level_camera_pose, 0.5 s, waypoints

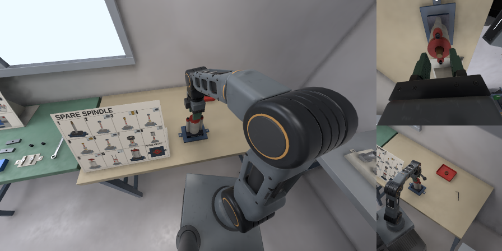R 32 454 401, 0 100 0, 28 0 -96, 43. Base. Head 5 54. Camera 633, 0 81 59, 100 0 0
R508614350500600500528500404043 B500500500 E500500

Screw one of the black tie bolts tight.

R503612349501600500590499455027
